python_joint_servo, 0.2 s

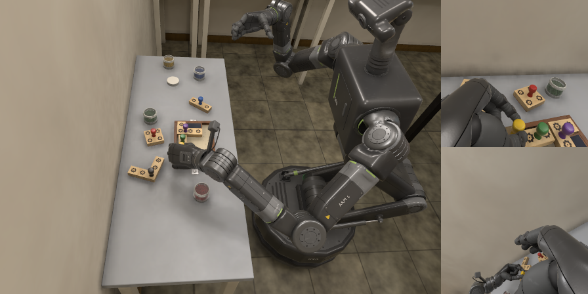R joints 38 36 18 134 -94 70 -98, 427 -174 299, 6 100 -6, 100 -6 3, 96, tips 15 -12 123, 21 106 124, 4 106 125, -13 107 122, -28 104 102. L joints 56 36 -29 94 63 -58 50, 640 137 67, 7 -76 -65, -100 -8 -2, 6, tips 16 -31 124, 16 -60 125, 7 -45 63, -10 -43 56, -22 -41 51. Torso joints 155. Camera 586 764 851, -7 -63 -78, -100 -1 10
right.servo_j([0.671, 0.630, 0.311, 2.343, -1.642, 1.215, -1.709])
right.gripper.move(0.096)
right.move_thumb(0.015, -0.012, 0.123)
right.move_index(0.021, 0.106, 0.124)
right.move_middle(0.004, 0.106, 0.125)
right.move_ring(-0.013, 0.107, 0.122)
right.move_little(-0.028, 0.104, 0.102)
left.servo_j([0.974, 0.620, -0.501, 1.642, 1.105, -1.015, 0.865])
left.gripper.move(0.006)
left.move_thumb(0.016, -0.031, 0.124)
left.move_index(0.016, -0.060, 0.125)
left.move_middle(0.007, -0.045, 0.063)
left.move_ring(-0.010, -0.043, 0.056)
left.move_little(-0.022, -0.041, 0.051)
torso.move(0.155)

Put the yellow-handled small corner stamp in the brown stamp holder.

left.servo_j([0.974, 0.612, -0.506, 1.641, 1.095, -1.012, 0.870])
left.gripper.move(0.000)
left.move_thumb(0.016, -0.044, 0.120)
left.move_index(0.018, -0.046, 0.121)
left.move_little(-0.021, -0.041, 0.052)
